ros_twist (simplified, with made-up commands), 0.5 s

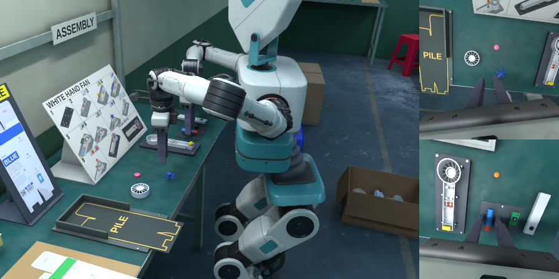R 316 -137 29, 0 0 -100, -23 -97 0, 35. L 380 220 106, 0 0 -100, 0 -100 0, 26. Base. Camera 235 1311 755, 0 -88 -47, -100 -2 4

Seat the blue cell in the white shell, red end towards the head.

right_twist: {linear: {x: 0.000, y: 0.000, z: 0.006}, angular: {x: 0.00, y: 0.00, z: -0.01}}
right_gripper: {position: 0.013}
left_twist: {linear: {x: 0.000, y: 0.000, z: 0.000}, angular: {x: 0.00, y: 0.00, z: 0.00}}
left_gripper: {position: 0.026}
cmd_vel: {linear: {x: 0.000, y: 0.000}, angular: {z: 0.000}}
